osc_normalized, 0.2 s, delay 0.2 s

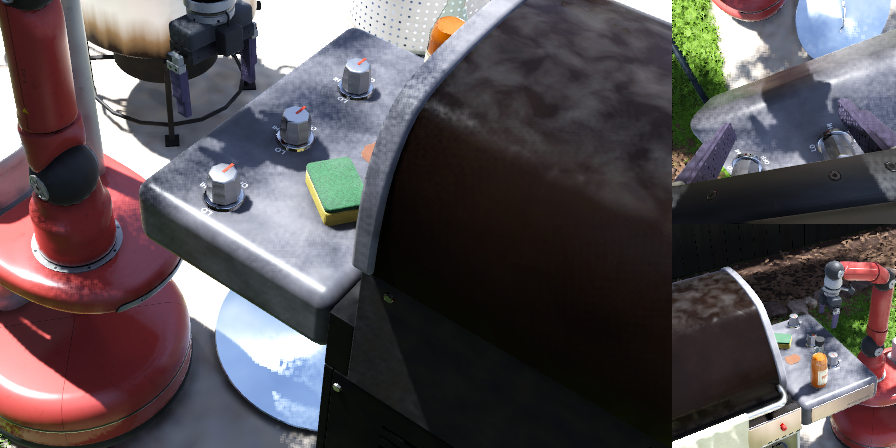R 373 55 930, 9 -3 -100, 13 99 -2, 110. Camera 1065 -716 1734, -36 59 -72, 81 58 7

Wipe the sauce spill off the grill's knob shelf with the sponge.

[0.219, -0.002, 0.114, -0.029, -0.121, -0.172, -1.00]
